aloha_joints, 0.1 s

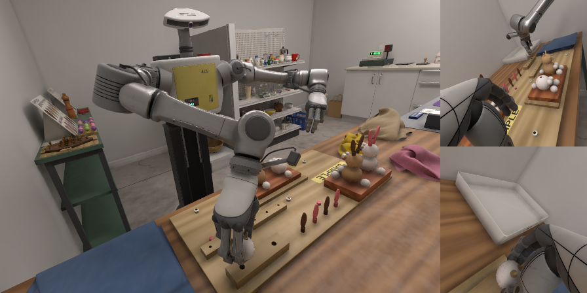R joints 85 44 -98 81 65 -85 125, 777 -275 90, 0 0 -100, 43 -90 0, 39, tips 14 21 134, 25 77 135, 7 76 136, -11 44 66. L joints 20 75 -18 130 85 -50 8, 532 274 145, 1 -26 -97, -71 68 -19, 64, tips 12 -11 134, 25 -91 135, 7 -91 135, -11 -43 71. Torso joints 677. Base. Camera 1024 -452 441, -79 47 -39, 55 83 -9
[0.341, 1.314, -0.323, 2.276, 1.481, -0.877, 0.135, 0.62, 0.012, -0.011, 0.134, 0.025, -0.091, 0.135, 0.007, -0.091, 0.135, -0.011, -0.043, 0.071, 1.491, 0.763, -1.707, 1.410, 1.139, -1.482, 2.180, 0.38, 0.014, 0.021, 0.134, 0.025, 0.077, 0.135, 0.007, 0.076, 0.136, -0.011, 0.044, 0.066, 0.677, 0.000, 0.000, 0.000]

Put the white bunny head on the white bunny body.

[0.340, 1.313, -0.323, 2.275, 1.480, -0.876, 0.134, 0.61, 0.012, -0.011, 0.134, 0.025, -0.091, 0.135, 0.007, -0.091, 0.136, -0.011, -0.043, 0.071, 1.517, 0.729, -1.692, 1.432, 1.160, -1.531, 2.212, 0.23, 0.015, 0.029, 0.133, 0.025, 0.074, 0.135, 0.007, 0.072, 0.135, -0.011, 0.044, 0.064, 0.678, 0.000, 0.000, 0.000]
